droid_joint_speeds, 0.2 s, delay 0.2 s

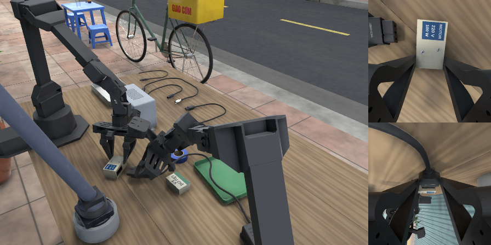R joints 67 33 90 53 47 -97, 160 70 37, -40 55 -74, -78 -63 -4, 33. L joints 64 3 129 25 45 82, 144 161 27, -23 -20 -95, -58 81 -3, 40. Camera -115 -482 577, 52 66 -54, 78 -63 -1

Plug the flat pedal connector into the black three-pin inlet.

[0.09, 0.03, -0.01, -0.01, -0.18, 0.17, 0.57, 0.00, 0.00, 0.00, 0.00, 0.00, 0.00, 0.47]
